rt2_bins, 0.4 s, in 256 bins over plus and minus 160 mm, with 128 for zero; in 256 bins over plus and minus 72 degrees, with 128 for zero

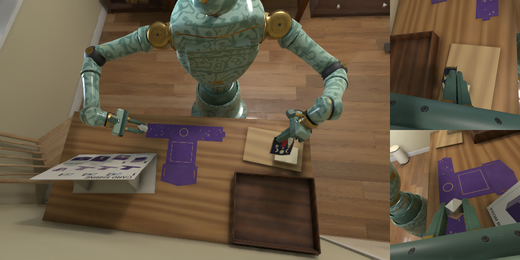R 450 -354 145, 8 81 -58, 99 -11 -1, 27. L 525 238 156, 25 -55 -80, -89 20 -41, 0. Base. Camera 758 -12 996, -32 -11 -94, 0 99 -12

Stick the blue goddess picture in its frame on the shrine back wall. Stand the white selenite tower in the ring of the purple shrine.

0 128 128 128 128 128 128 198 128 36 124 127 126 131 255 128 128 128
